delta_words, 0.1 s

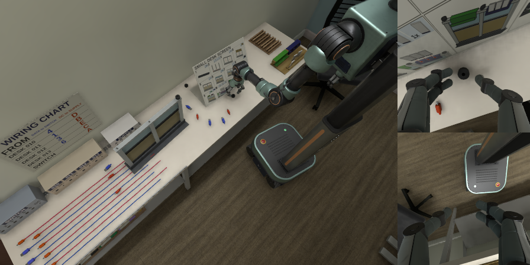R 892 1187 936, -1 100 -6, -89 -4 -46, 45, tips 0 -31 145, 12 30 146, -12 30 146. L 235 1229 892, -2 100 -1, 98 2 22, 41, tips 0 30 146, 12 -28 147, -12 -28 147. Base. Camera 1271, 0 90 44, 100 0 0

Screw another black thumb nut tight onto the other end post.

R right 0 open 1t500500500i500500500m500500500 L right 1 down 3 near 1 close 3t500497499i500502499m500502499 B500500500
